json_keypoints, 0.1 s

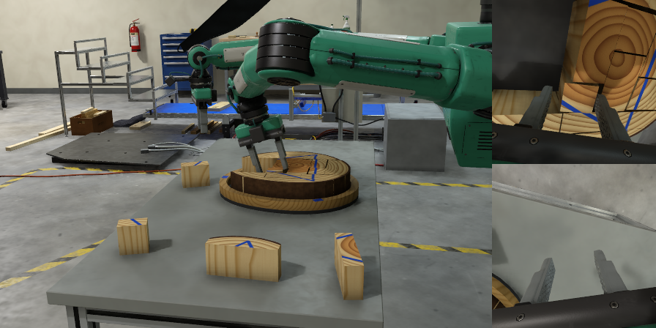R 825 -172 108, 1 0 -100, 47 -88 1, 51. L 550 80 68, -28 -2 -96, -96 -7 28, 55. Camera 243 1321 441, 28 -92 -27, -96 -28 -3
{"right": {"points": [824.2, -171.8, 227.8, 808.2, -140.9, 107.5, 842.1, -203.8, 108.1]}, "left": {"points": [583.2, 83.2, 183.3, 513.6, 77.6, 78.7, 585.7, 83.0, 57.5]}}

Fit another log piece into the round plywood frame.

{"right": {"points": [824.0, -171.8, 228.0, 808.1, -140.9, 107.7, 842.0, -203.8, 108.3]}, "left": {"points": [574.3, 95.2, 208.7, 505.8, 89.2, 103.4, 578.1, 95.3, 83.0]}}
